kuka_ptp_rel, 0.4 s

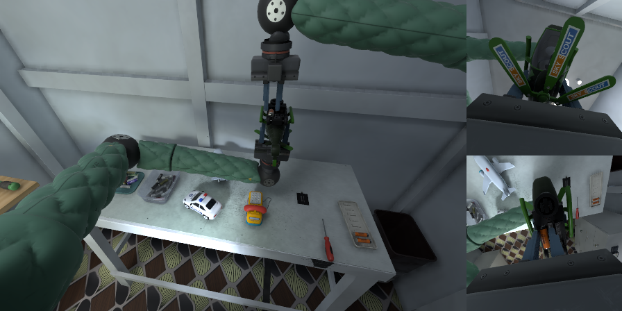R joints 107 30 -86 111 108 -100 -98, 647 -11 459, -2 -6 -100, 0 -100 6, 20. L joints 73 26 -99 106 -111 -102 96, 651 -29 398, 0 1 100, -1 100 -1, 57. Torso joints 664. Base. Head 9 39. Camera 150 14 684, 76 13 -64, 16 -99 0

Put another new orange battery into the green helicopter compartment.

R: PTP_REL {A1 0.54, A2 -0.19, A3 0.63, A4 -0.51, A5 0.73, A6 -0.74, A7 -0.05}
L: GRIP(47.2)
